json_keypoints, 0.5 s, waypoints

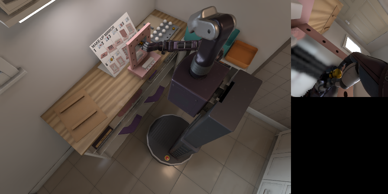R 526 -223 1030, 100 4 0, -4 99 15, 17, tips 12 18 104, 13 60 105, 5 36 62, -8 34 54, -18 33 50. Base. Camera -18 352 1817, 30 -31 -90, -77 -64 -4
{"arm": {"points": [406.0, -228.1, 1029.3, 526.7, -241.3, 1026.8, 525.1, -204.7, 1032.5], "thumb": [12.3, 18.5, 104.1], "index": [12.7, 60.2, 104.8], "middle": [5.5, 36.1, 62.1], "ring": [-7.8, 33.7, 53.9], "little": [-17.9, 32.9, 50.0]}, "base": [0.0, 0.0, 0.000]}

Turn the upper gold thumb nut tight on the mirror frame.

{"arm": {"points": [405.6, -228.9, 1029.5, 526.0, -234.0, 1044.7, 524.9, -212.1, 1014.5], "thumb": [12.3, 17.1, 104.2], "index": [12.7, 56.2, 104.9], "middle": [5.5, 36.2, 62.4], "ring": [-7.9, 33.7, 55.2], "little": [-17.7, 33.0, 50.2]}, "base": [0.0, -0.1, 0.000]}
